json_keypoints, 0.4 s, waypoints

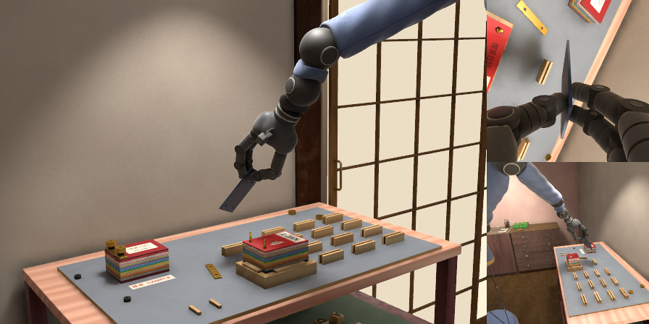R 604 -711 244, 51 -33 -79, 75 -27 60, 0, tips 0 -11 176, 15 10 177, -15 9 178. Base. Camera 377 673 552, 17 -97 -20, -99 -17 -2
{"arm": {"points": [542.9, -672.3, 339.5, 596.7, -708.8, 238.1, 611.8, -714.2, 250.1], "thumb": [0.0, -10.8, 175.6], "index": [15.2, 10.2, 177.2], "middle": [-15.2, 8.8, 178.0]}, "base": [0.0, 0.0, 0.000]}

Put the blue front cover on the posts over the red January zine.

{"arm": {"points": [459.0, -675.8, 289.9, 551.5, -692.1, 214.6, 562.6, -693.7, 231.1], "thumb": [0.0, 9.2, 165.6], "index": [15.2, -6.1, 169.8], "middle": [-15.2, -9.2, 169.0]}, "base": [-0.1, 0.0, 0.000]}
